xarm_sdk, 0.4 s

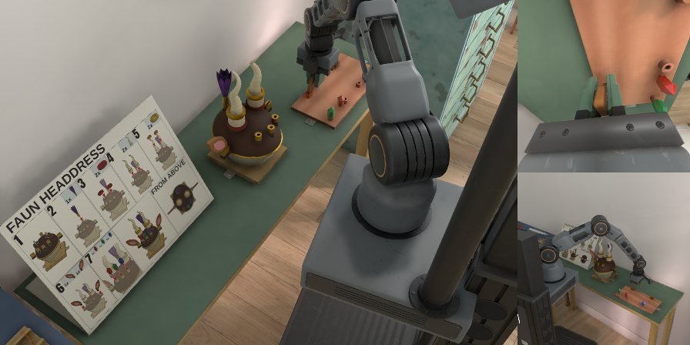R 358 -430 52, 0 0 -100, -98 20 0, 12. Base. Camera 32 754 1152, 24 -58 -78, -92 -38 0
arm.set_servo_cartesian([358.0, -429.5, 51.8, 179.9, -0.2, -101.3])
arm.set_gripper_position(112)
base.move(0.0, 0.0, 0.0)

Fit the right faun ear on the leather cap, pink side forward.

arm.set_servo_cartesian([358.0, -429.5, 51.9, 179.8, -0.1, -101.8])
arm.set_gripper_position(52)
